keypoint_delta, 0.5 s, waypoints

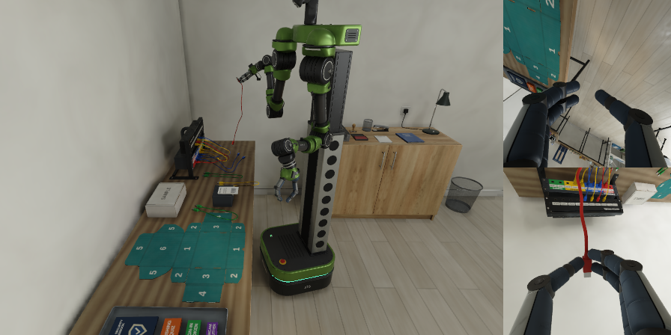R -82 358 2023, -79 52 -31, 29 -12 -95, 6, tips 0 -13 145, 12 10 146, -12 12 147. L 144 714 1056, -24 88 -41, 93 33 16, 22, tips 0 20 146, 12 -19 147, -12 -19 147. Base. Camera 1706, 0 46 89, 100 1 0

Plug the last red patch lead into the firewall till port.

R495472519536549525540563541t500515494i500488495m500486494 L500500500496499499504502501t500500500i500500500m500500500 B500500500
